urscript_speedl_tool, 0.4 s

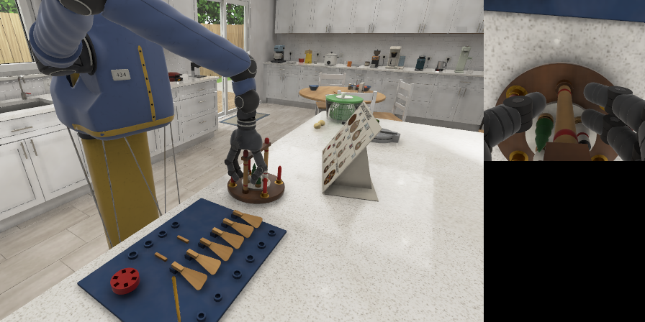R 15 443 843, 0 100 1, -84 -1 54, 38, tips 0 -31 176, 15 29 178, -15 29 178. Base. Camera 530, 0 42 91, 100 0 0

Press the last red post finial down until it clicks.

speedl(in_tool([0.000, 0.001, 0.041, 0.00, 0.00, 0.00]), a=5)
rq_move(192)
set_thumb([0.000, 0.000, 0.000])
set_index([0.000, 0.000, 0.000])
set_middle([0.000, 0.000, 0.000])
set_base([0.000, 0.000, 0.000])
